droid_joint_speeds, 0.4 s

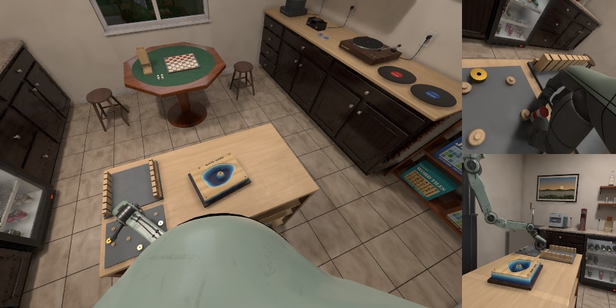R joints -50 14 71 -1 -48 1, 446 471 16, 0 0 -100, 65 76 0, 3, tips 22 39 128, 27 69 131, 8 53 79, -13 49 71. Torso joints 783. Base. Camera 103 -10 954, 59 -9 -80, -15 -99 0

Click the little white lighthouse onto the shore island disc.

[0.00, 0.00, 0.02, 0.00, -0.02, 0.00, 1.00, 0.001, -0.010, 0.006, -0.003, 0.009, 0.007, 0.000, 0.003, -0.004, 0.000, 0.006, -0.007, 0.000, 0.000, 0.000, 0.000]
